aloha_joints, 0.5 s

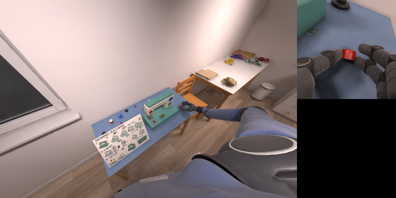R joints 32 61 -84 52 25 30 156, 779 -729 769, 81 36 -45, 50 -84 21, 27, tips 0 -20 177, 15 32 178, -15 27 180. Torso joints 927. Base. Head -20 45. Camera 131 -39 1745, 66 -24 -71, -34 -94 -1
[0.559, 1.061, -1.475, 0.916, 0.432, 0.523, 2.716, 0.18, 0.000, -0.020, 0.177, 0.015, 0.032, 0.178, -0.015, 0.027, 0.180, 0.927, 0.000, 0.000, 0.000, -0.349, 0.784]

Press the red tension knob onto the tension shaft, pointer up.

[0.549, 1.062, -1.469, 0.910, 0.438, 0.530, 2.718, 0.08, 0.000, -0.015, 0.175, 0.015, 0.032, 0.178, -0.015, 0.020, 0.178, 0.927, 0.000, 0.000, 0.000, -0.349, 0.784]
